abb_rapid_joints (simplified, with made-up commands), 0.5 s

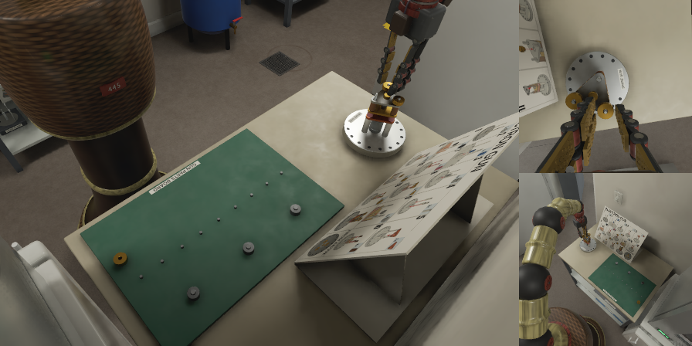R joints -37 51 21 55 0 53 134, 640 453 151, -1 -1 -100, -99 12 0, 29. Torso joints 411. Base. Camera 935 -236 666, -45 44 -78, 68 73 2
MoveAbsJ [-36.6,50.9,21.0,55.5,0.0,52.6,133.6], v10, fine, tool0;
g_MoveTo 29.0;
Set_torso [410.9];
Set_base [0.0,0.0,0.0];

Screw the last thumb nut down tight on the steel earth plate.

MoveAbsJ [-34.8,44.1,22.8,61.2,-0.1,51.8,130.4], v100, fine, tool0;
g_MoveTo 37.0;
Set_base [0.2,0.0,0.0];
